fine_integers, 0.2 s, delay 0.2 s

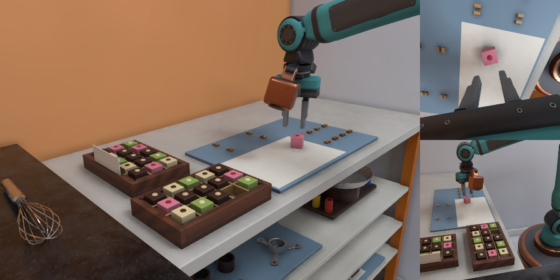R 629 123 87, 0 1 -100, -77 -64 0, 34. Camera -91 720 371, 85 -41 -34, -45 -89 -3
62878,12264,8749,-28393,13278,122,3421

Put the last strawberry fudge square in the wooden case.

64292,9757,6848,-28613,12979,12,3421
